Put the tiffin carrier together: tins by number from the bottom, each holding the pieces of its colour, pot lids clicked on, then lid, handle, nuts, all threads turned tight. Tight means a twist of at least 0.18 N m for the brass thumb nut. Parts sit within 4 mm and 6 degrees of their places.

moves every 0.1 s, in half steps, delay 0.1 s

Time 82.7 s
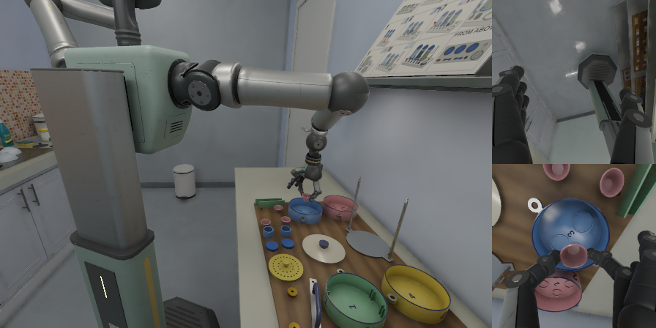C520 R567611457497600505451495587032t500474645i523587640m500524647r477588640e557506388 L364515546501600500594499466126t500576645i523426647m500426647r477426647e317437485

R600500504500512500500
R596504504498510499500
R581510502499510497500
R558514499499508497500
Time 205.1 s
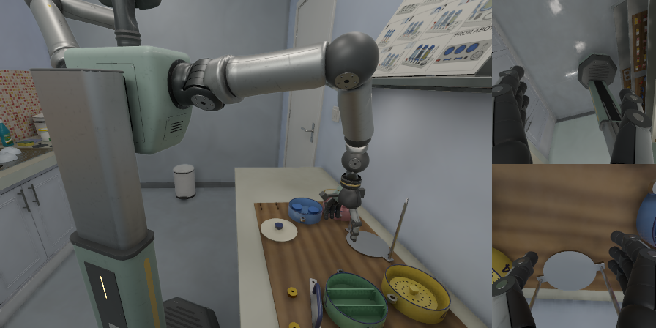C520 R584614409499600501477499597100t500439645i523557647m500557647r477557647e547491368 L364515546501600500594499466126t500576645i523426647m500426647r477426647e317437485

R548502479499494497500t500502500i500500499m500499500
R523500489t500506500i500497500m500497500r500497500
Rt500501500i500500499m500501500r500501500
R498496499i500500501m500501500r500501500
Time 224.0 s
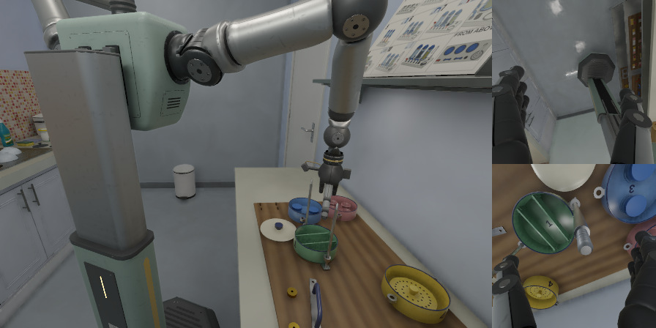C520 R571597422500600500530500595126t500414639i523585640m500585640r477585640e550472373 L363498546501600500594500466126t500576645i523426647m500426647r477426647e317420485

R552526576500460500500
R551532574501460498500
R546540574501458498500
R543544576501456498500
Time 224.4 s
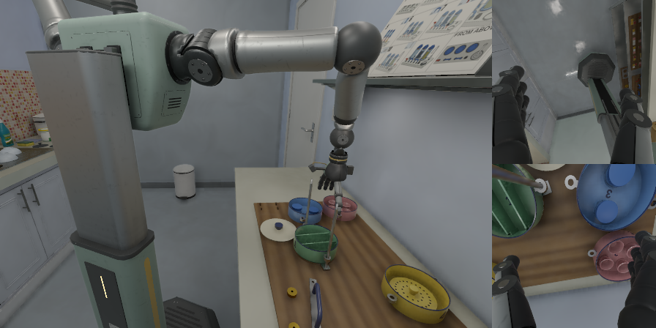C520 R582604439500600500499500600126t500414639i523585640m500585641r477585640e556487385 L364498546501600500594500466126t500576645i523426647m500426647r477426647e317420485

R547544576501456498500
R554538573501456498500
R559526566501456498500
R563512562501456498500e501548594
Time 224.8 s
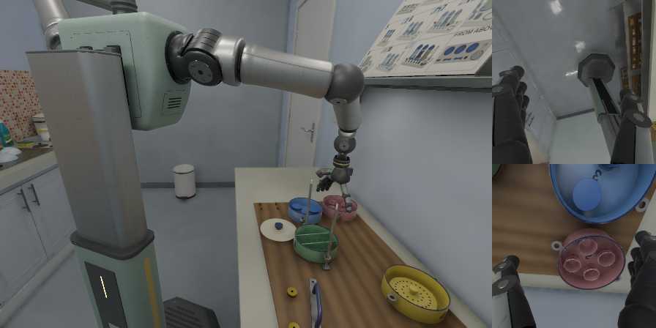C520 R594613456499600501466499594126t500414639i523585640m500585641r477585640e557505402 L364498546501600500594500466126t500576645i523426647m500426647r477426647e317420485

R554500544499466497500
R540492528499478497500
R518494509499488497500
R504494500
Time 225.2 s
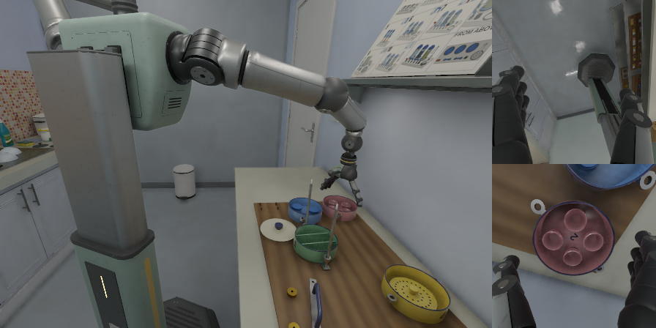C520 R603613463499600501449499586126t500414639i523585640m500585641r477585640e557508414 L364498547501600500594500466126t500576645i523426647m500426647r477426647e317420485

hold
hold
R496524498
R496548500500502500500
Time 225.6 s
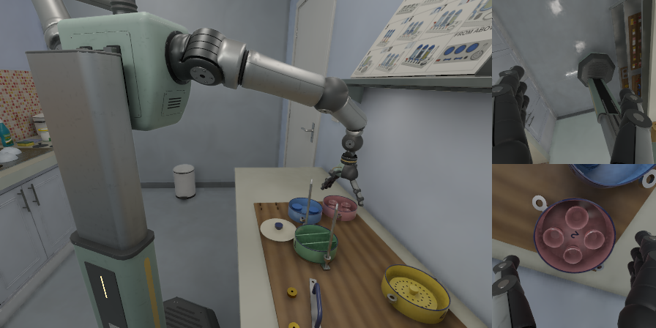C520 R603613463500600501448499586126t500414639i523585640m500585641r477585640e557508415 L364498546501600500594500466126t500576645i523426647m500426647r477426647e317420485

R496550500
R498538499
R496520498
hold
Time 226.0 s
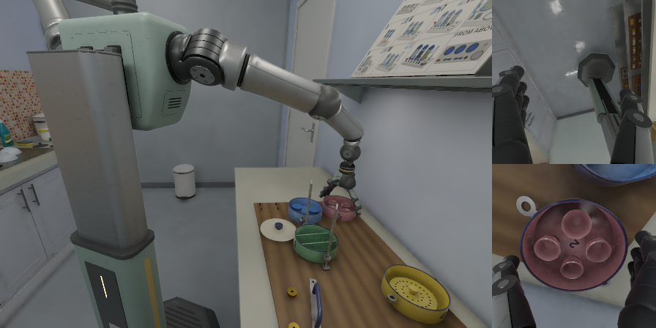C520 R603624463499600500449499586126t500414639i523585640m500585641r477585640e555514420 L364498547501600500594500466126t500576645i523426647m500426647r477426647e317420485

hold
hold
R498498499
hold
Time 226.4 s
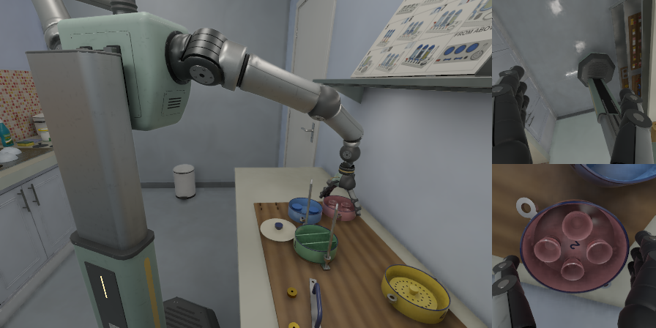C520 R603624463500600501449499586126t500414639i523585640m500585641r477585640e555515420 L364498546501600500594500466126t500576645i523426647m500426647r477426647e317420485

Rt500503502i500496502m500495503r500495503
R497498501t500506504i500493504m500492505r500492505
Rt500509506i500490506m500489506r500489506
Rt500512505i500490505m500488504r500488504
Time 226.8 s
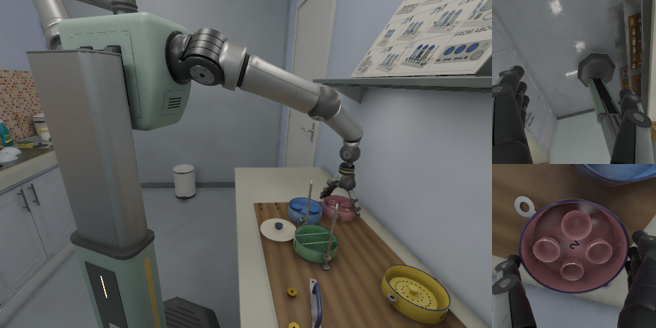C520 R603624463500600501449499586126t500418641i523579643m500578644r477578644e554515421 L364498546501600500594500466126t500576645i523426647m500426647r477426647e317420485

Rt500512503i500490503m500498500r500488502
Rt500499499i500490502r500489501
Rt500502501i500496502m500499501r500497502
R498496499t500515507i500492504m500491504r500492504
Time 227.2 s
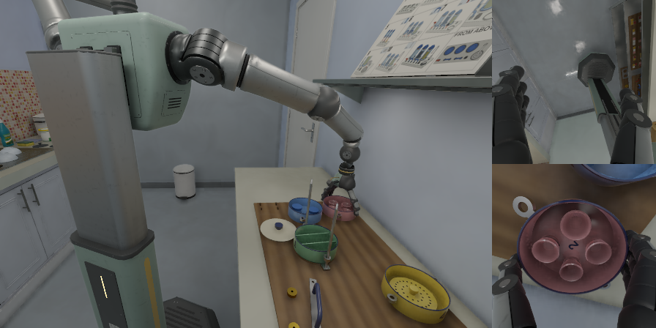C520 R603624463500600501449499586126t500419641i523571646m500577644r477570645e554515421 L364498546501600500594500466126t500576645i523426647m500426647r477426647e317420485

Rt500531510i500488505m500486505r500487505
Rt500534509i500484504m500485505r500483504
Rt500537509i500481503m500482506r500479503
Ri500480503m500481506
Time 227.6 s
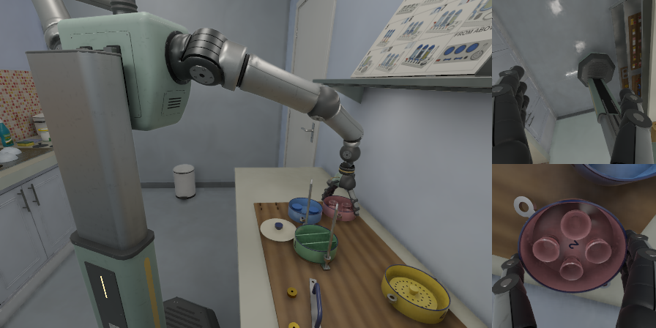C520 R603624463500600500449500586126t500422643i523571647m500576645r477571647e554515421 L364498546501600500594500466126t500576645i523426647m500426647r477426647e317420485

hold
Ri500482504
hold
R497494501
R499476506
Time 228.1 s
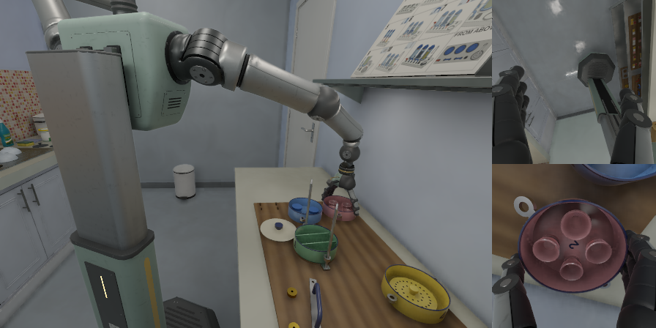C520 R603624463500600500449500586126t500421643i523571646m500575645r477570646e554515421 L364498546501600500594500466126t500576645i523426647m500426647r477426647e317420485

R501454516
R503438539
R503432566
R490444571500498500500
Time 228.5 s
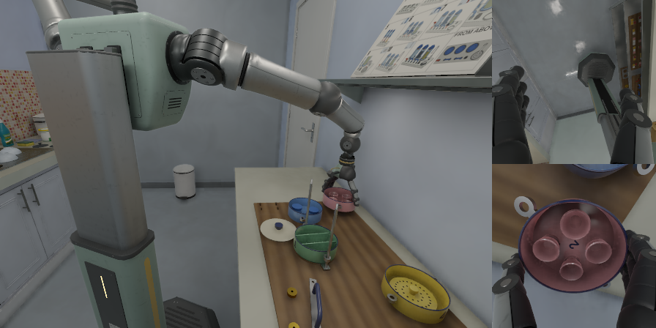C520 R604612472500600501449499586126t500421643i523571646m500575645r477570646e555511426 L364498546501600500594500466126t500576645i523426647m500426647r477426647e317420485

R471462564500494500500
R443482539500492500500
R421494512500490500500
R407488481500488500500
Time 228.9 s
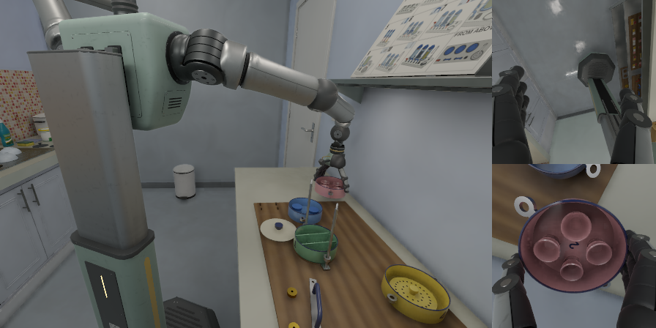C520 R593608482500600500444500583126t500421643i523571646m500575645r477570646e556509424 L364498547501600500594500466126t500576645i523426647m500426647r477426647e317420485

R403474462502490501500
R412458448502492501500
R422444442500490500500
R436432440499490502500
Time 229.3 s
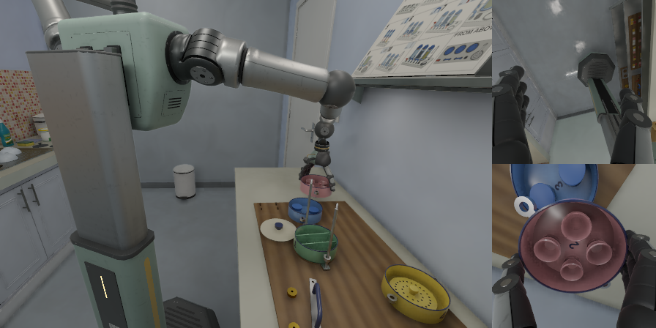C520 R576602473500600501439499579126t500421643i523571646m500575645r477570646e558504409 L364498546501600500594500466126t500576645i523426647m500426647r477426647e317420485

R446422438499490502500
R456416439499490502500
R464410436499490502500
R476408439501490503500m500482506r500479505
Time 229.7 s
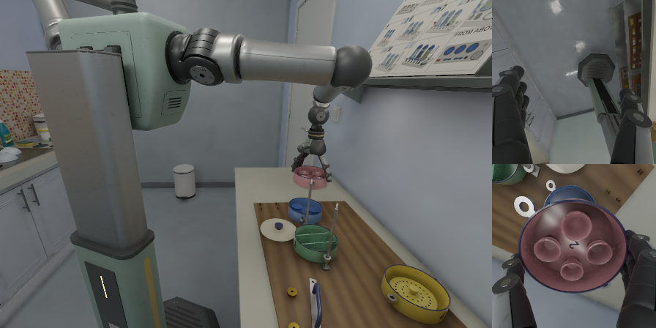C520 R566585460500600501433500574126t500421643i523571646m500575645r477570646e557492393 L364498546501600500594500466126t500576645i523426647m500426647r477426647e317420485

R484408441499490502500
R488414438500492500500
R488426434500492500500e467440440
R488450421499488502500e456418439
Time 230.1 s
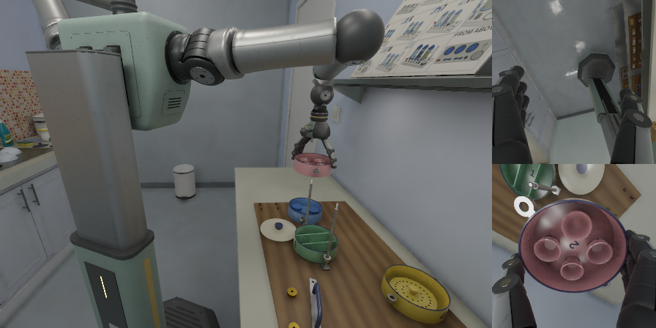C520 R562564444500600501427499569126t500422643i523571646m500576645r477571646e551475374 L364498546501600500594500466126t500576645i523426647m500426647r477426647e317420485

R486476406499486502500e444408437
R486490397500482500500
R486496391500478500500
R489500390500476500500
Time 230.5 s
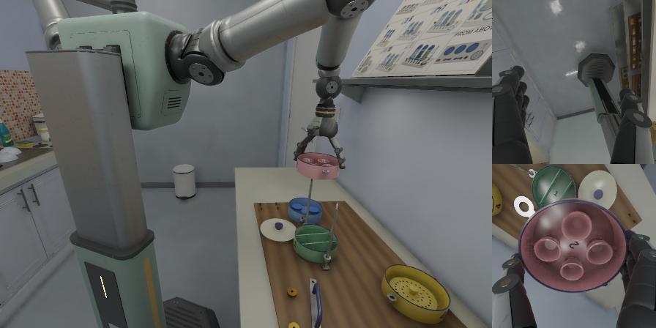C520 R560562425500600501420499560126t500422643i523571646m500576645r477571646e540460363 L364498546501600500594500466126t500576645i523426647m500426647r477426647e317420485

R488504396500478500500
R490508420500484500500
R494510444500490500500
R496506471
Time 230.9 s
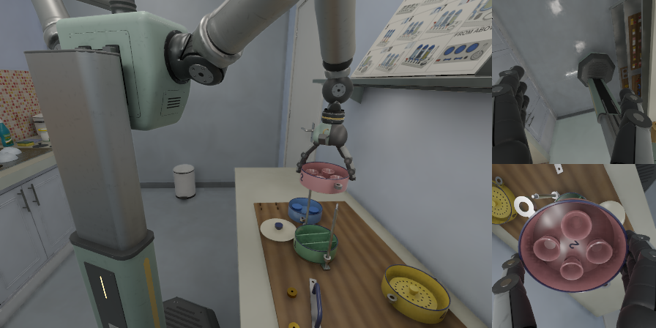C520 R558563406499600501412499548126t500422643i523571646m500576645r477571646e526451352 L363498546501600500594499466126t500576645i523426647m500426647r477426647e317420485

R498500490
hold
hold
R497518501
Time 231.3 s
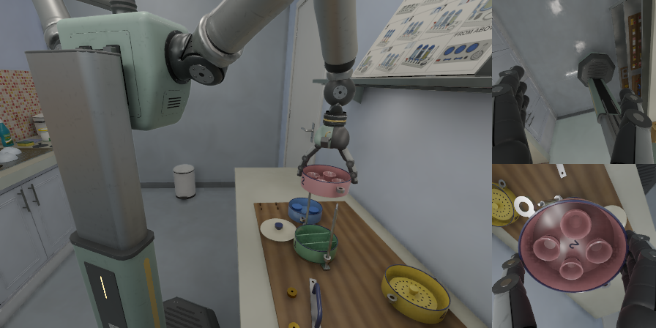C520 R559564403499600501412499547126t500422643i523571646m500576645r477571646e524450351 L364498547501600500594500466126t500576645i523426647m500426647r477426647e317420485

R497540501499500497500
R498544499m500483505r500478504
R498538499e518524504
R498532499
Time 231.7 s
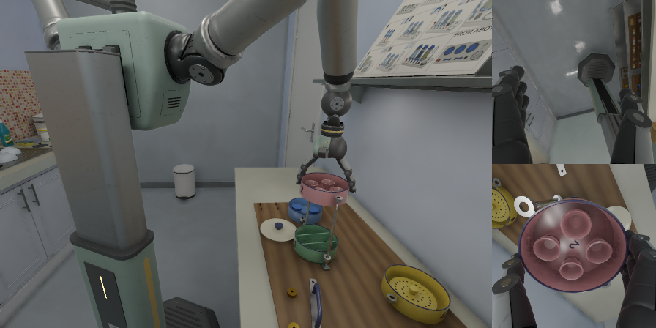C520 R558573404500600500412500547126t500422643i523571646m500575645r477570646e529455353 L364498546501600500594500466126t500576645i523426647m500426647r477426647e317420485

R498530499
R496536498
R496546498
R498564499
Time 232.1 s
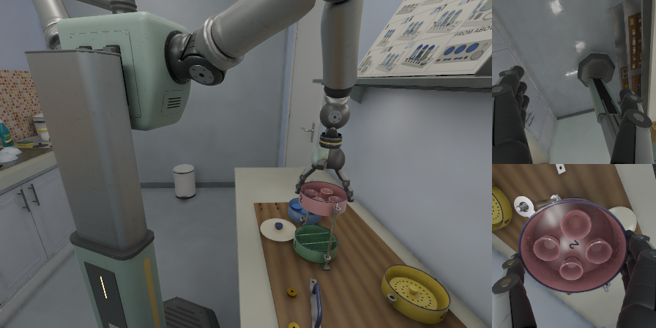C520 R558581404500600501412500547126t500422643i523571646m500575645r477570646e532457354 L364498546501600500594500466126t500576645i523426647m500426647r477426647e317420485

R498582499
R498588499
R496588498
R496572498e529544523
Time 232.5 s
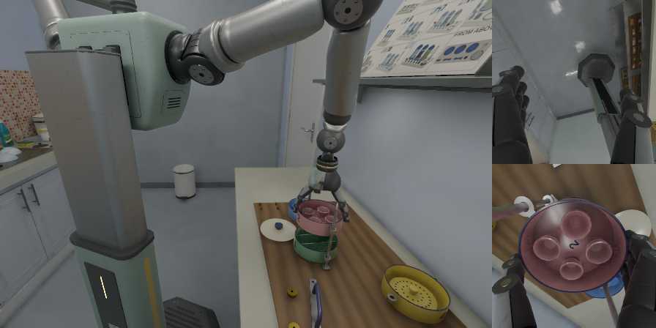C520 R559599404500600500412500547126t500422643i523571646m500575645r477570646e540466360 L364498546501600500594500466126t500576645i523426647m500426647r477426647e317420485

R496554498
R496534498
R496520498
hold
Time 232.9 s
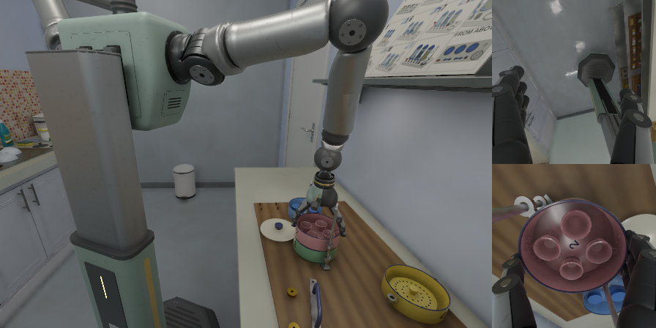C520 R558611404500600500411500546126t500422643i523571646m500575645r477570646e545474365 L364498546501600500594500466126t500576645i523426647m500426647r477426647e317420485

R496500498
hold
hold
R498500499t500526508i500486504m500488505r500483504
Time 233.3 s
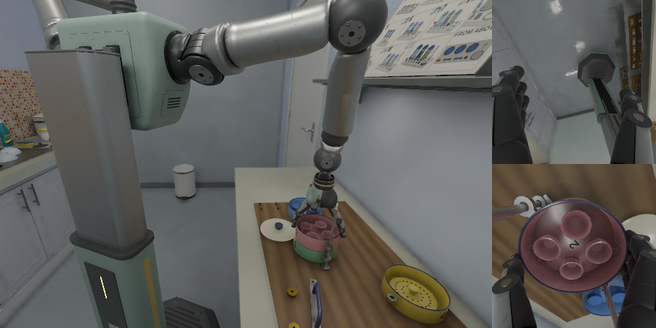C520 R558611404500600501411500547126t500422643i523571646m500576645r477571646e546474366 L364498546501600500594499466126t500576645i523426647m500426647r477426647e317420485

R498498499t500509504i500495502m500496502r500494502
Rt500499500i500501500m500500501r500501500
Rm500500501
Ri500501500m500500501r500501500
R496494498t500501500m500500499
R496478498t500499499i500503500m500501498r500503500
R497462501t500496497i500507497m500505496r500508497
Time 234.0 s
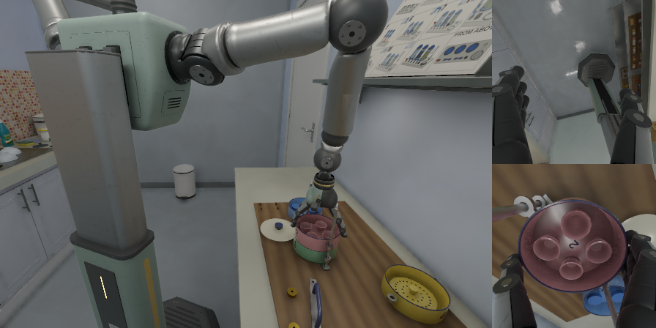C520 R558611404500600500411500546126t500419642i523574645m500578645r477573646e546474365 L364498546501600500594500466126t500576645i523426647m500426647r477426647e317420485

R491446514502492501500t500493495i500509495m500508495r500510495
R484440528500484500500i500508495m500506496r500509495
R481444544500480500500t500498498m500503498
R482454560500480500500
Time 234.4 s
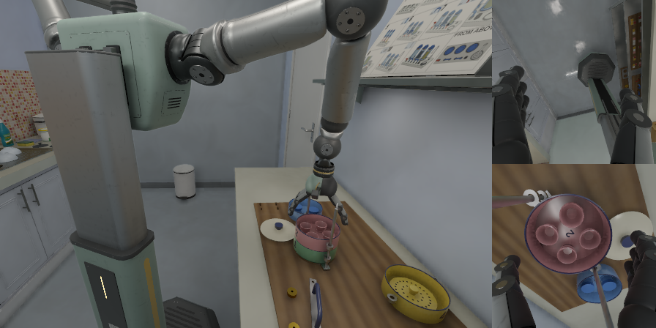C520 R556599408500600501408500539126t500414638i523583641m500584640r477583641e542468362 L364498546501600500594500466126t500576645i523426647m500426647r477426647e317420485

R494472577500496500500
R508488588500514500500t500500501
R519502594499526502500
R522514593501532503500
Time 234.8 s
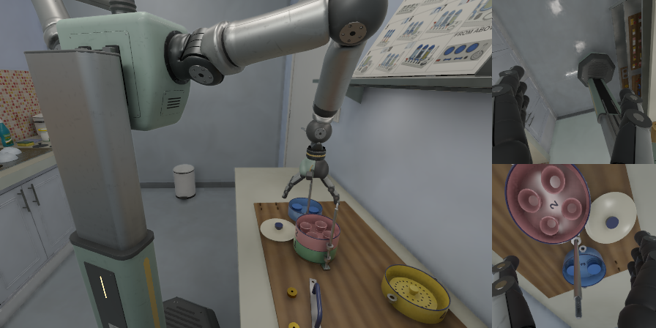C520 R556594426500600501409500541126t500413638i523584640m500585640r477584640e549476370 L363498546501600500594500466126t500576645i523426647m500426647r477426647e317420485

R521534588502538501500
R518552582500542500500
R514562576500542500500
R514562571500540500500
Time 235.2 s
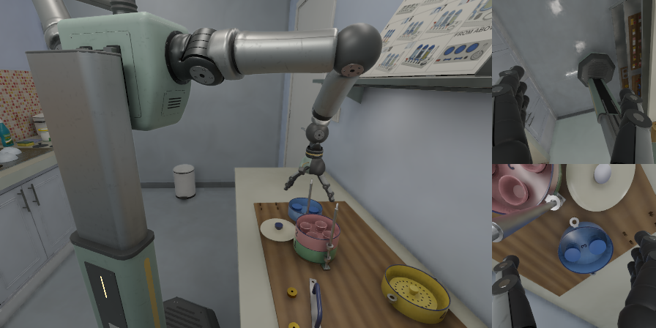C520 R561603445499600501425499566126t500414639i523584640m500585640r477584640e556490386 L364498546501600500594500466126t500576645i523426647m500426647r477426647e317420485

R511548554500532500500
R507532537501522498500
R502516519501512498500
hold
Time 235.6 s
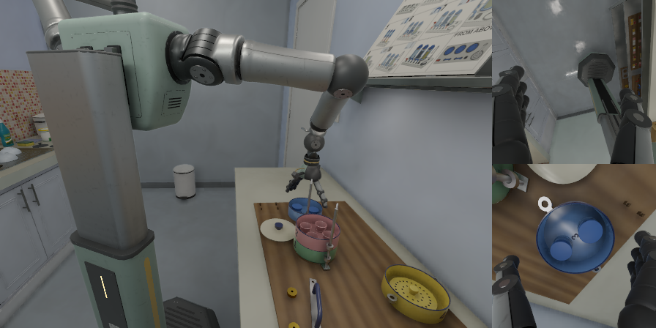C520 R563612456499600500440499580126t500414639i523584640m500585640r477584640e558497395 L364498547501600500594500466126t500576645i523426647m500426647r477426647e317420485

hold
hold
R499522497
R499546497
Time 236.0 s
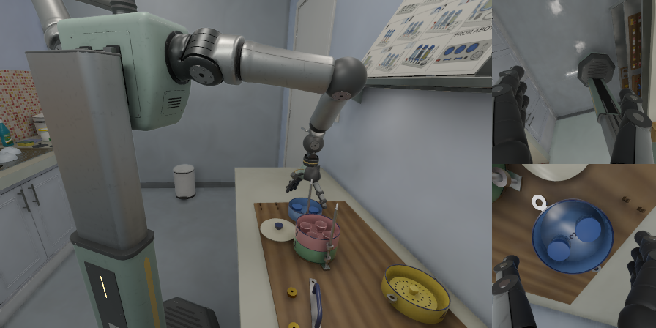C520 R563613457500600501441499581126t500414639i523584640m500585640r477584640e558499397 L363498546501600500594499466126t500576645i523426647m500426647r477426647e317420485

R499550497
R499540497e500514518
R499522497
hold
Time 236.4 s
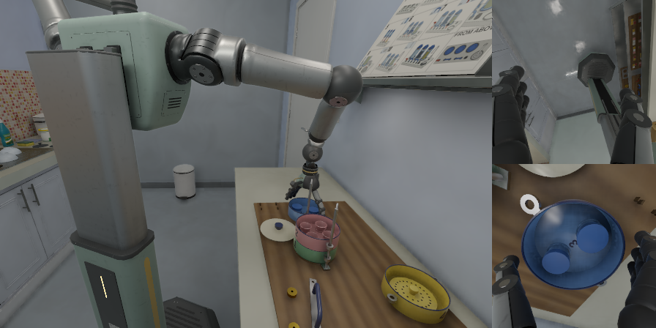C520 R563623456499600500441499581126t500414639i523584640m500585640r477584640e557502400 L364498546501600500594500466126t500576645i523426647m500426647r477426647e317420485

hold
hold
Rt500504502i500500501m500499501r500498501
Rt500507504i500496503m500495503r500495503
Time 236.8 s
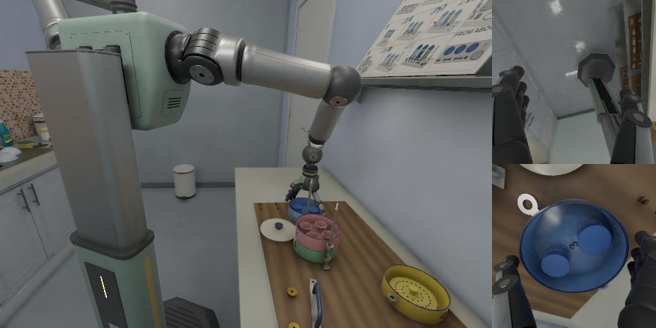C520 R563624456500600501441499581126t500414639i523585640m500585640r477584640e558502400 L364498546501600500594499466126t500576645i523426647m500426647r477426647e317420485

Rt500510506i500492505m500492505r500491505
Rt500511505i500489506m500490506r500489506
R496498498t500511503i500488504m500489504r500489504
Rt500498498i500488502m500501499r500490502
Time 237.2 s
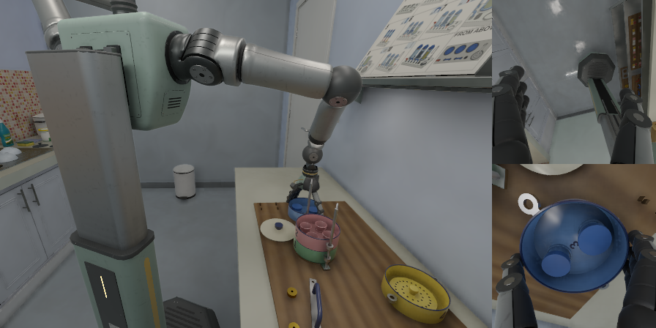C520 R564624456500600501441499581126t500422643i523577645m500579644r477576645e558502400 L364498546501600500594500466126t500576645i523426647m500426647r477426647e317420485

Rt500502501i500499501m500496502r500501500
Rt500516507i500497503m500492504r500498502
Rt500532510i500492504m500484506r500492504
Rt500533509i500486505m500483506r500485505
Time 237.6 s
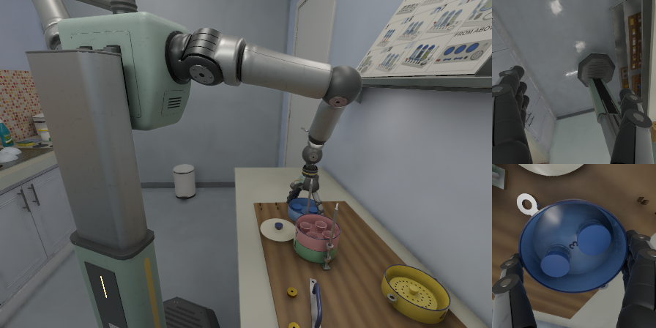C520 R563624456500600501441499581126t500423644i523575646m500578645r477574646e558502400 L364498546501600500594500466126t500576645i523426647m500426647r477426647e317420485

Rt500535508i500481505m500478507r500481505
hold
hold
R496478498i500484505
R493454496502498501500
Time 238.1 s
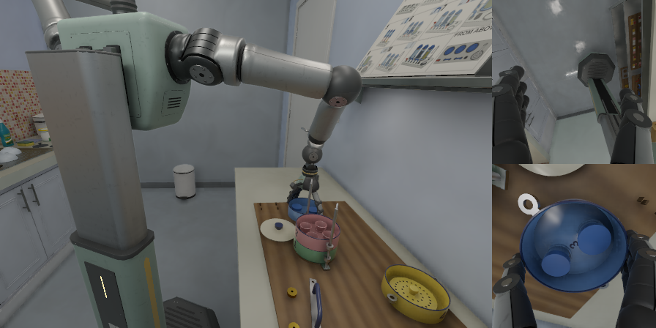C520 R563622456500600500441499581126t500423644i523573646m500577645r477573647e558501399 L364498546501600500594500466126t500576645i523426647m500426647r477426647e317420485

R482428491503492499500
R467410482500486500500
R460402476500482500500
R460402478500482500500
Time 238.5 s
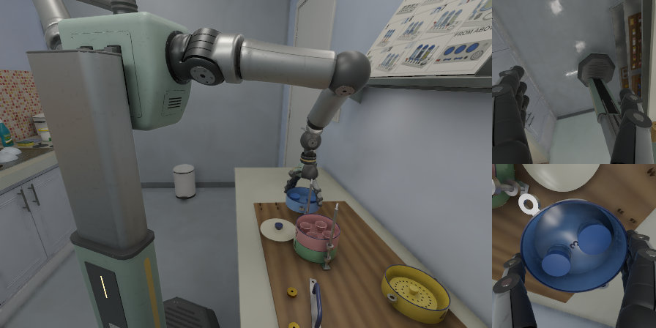C520 R557604453500600501433499575126t500423644i523574646m500577645r477573646e557492390 L364498546501600500594500466126t500576645i523426647m500426647r477426647e317420485

R465402481498482499500
R470398483498480499500
R477398484499480502500
R483398485499482502500
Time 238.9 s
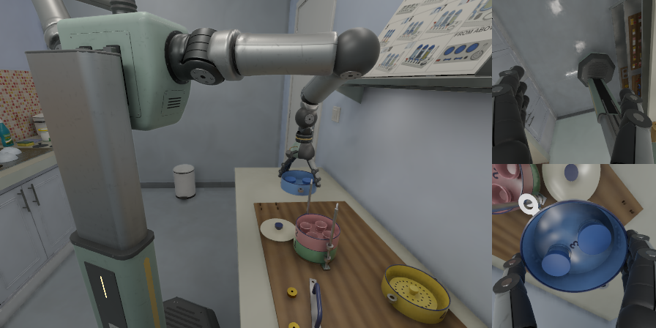C520 R551585450500600501424499565126t500423644i523574646m500577645r477573646e555485383 L364498546501600500594500466126t500576645i523426647m500426647r477426647e317420485

R488402483500482500500
R493416479500482500500
R498436468499486502500e482470469
R502460454499490502500e475456465
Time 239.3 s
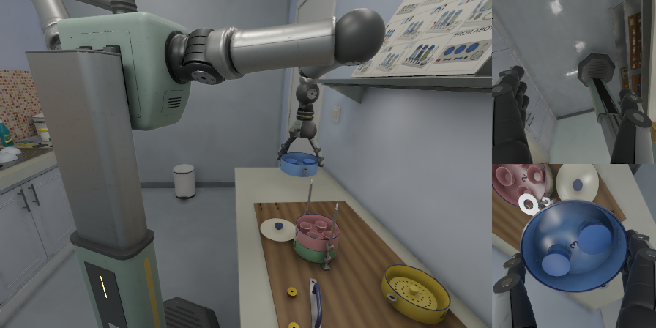C520 R550565446500600502416499555126t500423644i523574646m500577645r477573646e551479375 L364498546501600500594500466126t500576645i523426647m500426647r477426647e317420485

R510476429498490499500e457428446
R515488409500490500500e439402443
R516496399500490500500e431404446
R518498395500490500500
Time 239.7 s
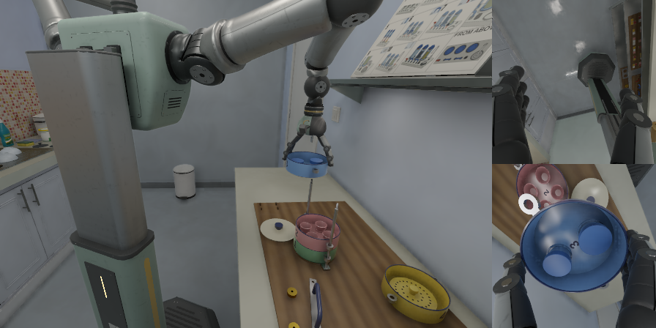C520 R553562426499600501412499547126t500423644i523574646m500577645r477573646e538459361 L364498546501600500594500466126t500576645i523426647m500426647r477426647e317420485

R519502396500490500500
R520506405500492500500
R515508423
R510510447
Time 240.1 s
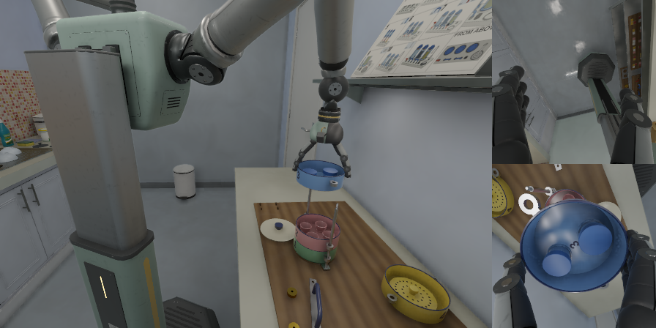C520 R557563408499600501409499542126t500423644i523574646m500577645r477573646e528452353 L363498546501600500594499466126t500576645i523426647m500426647r477426647e317420485

R504506473
hold
hold
hold
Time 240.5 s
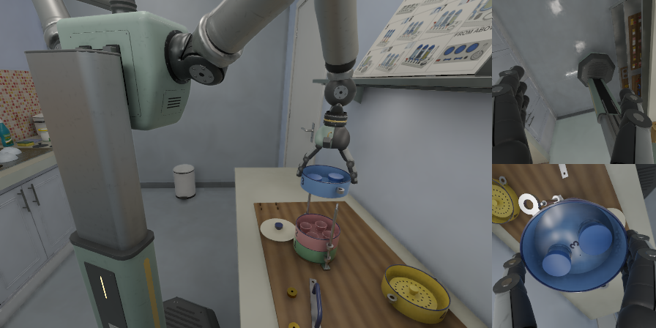C520 R559564403499600501409499542126t500423644i523574646m500577645r477573646e524450351 L364498546501600500594500466126t500576645i523426647m500426647r477426647e317420486

R497518501
R499540502499500497500
R500544500t500536508i500485505m500478507
R500538500
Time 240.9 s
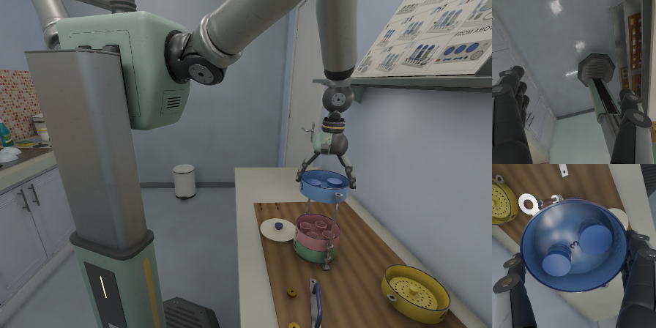C520 R558570404500600500409500542126t500423644i523574646m500577645r477573646e527452352 L363498546501600500594499466126t500576645i523426647m500426647r477426647e317420485

R498532499
R496530498
R496534498
R496544498e521530508
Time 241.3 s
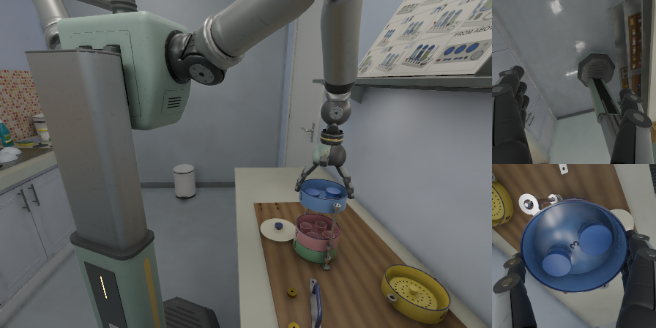C520 R559579404500600500409500542126t500423644i523574646m500577645r477573646e532457355 L364498546501600500594500466126t500576645i523426647m500426647r477426647e317420485

R496564498
R498576499
R499566497
R498550499
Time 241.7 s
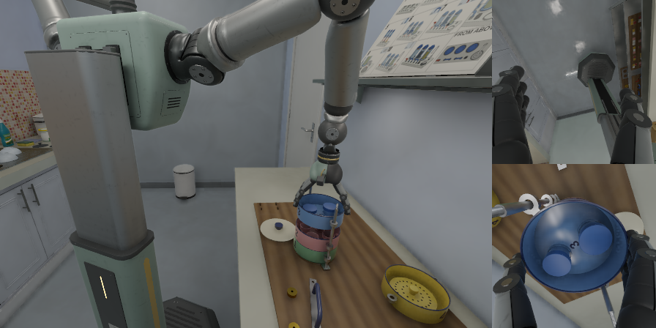C520 R559594403500600500409500542126t500423644i523574646m500577645r477573646e539465359 L364498546501600500594500466126t500576645i523426647m500426647r477426647e317420485

R496532498
R497518496
R496506498
hold
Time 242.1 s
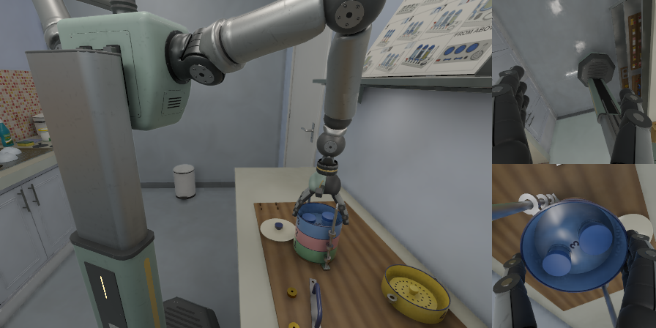C520 R559599403500600500409500542126t500423644i523574646m500577645r477573646e541467361 L364498546501600500594500466126t500576645i523426647m500426647r477426647e317420485

hold
R498500499500500500500
hold
hold
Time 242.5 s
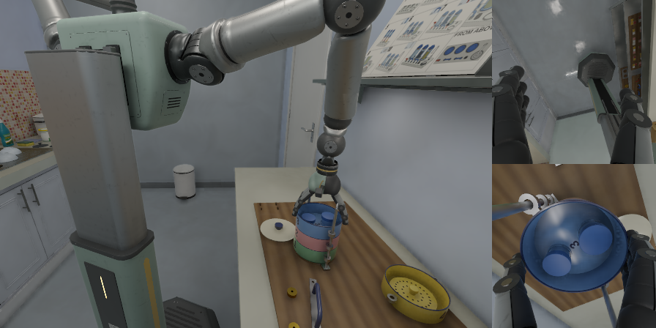C520 R558599403499600500409499542126t500423644i523574646m500577645r477573646e541467361 L364498546501600500594500466126t500576645i523426647m500426647r477426647e317420485

Rt500527508i500489504m500483506r500487505
R498498499t500509503i500496501m500494502r500496501
Rt500499500i500501500m500501500r500500501
Rr500501500
Ri500501500m500501500
R499496497t500501500m500500499
R497482496t500498499i500502498m500502498r500502499
R497470496500498500500t500494496i500506495m500506495r500507495
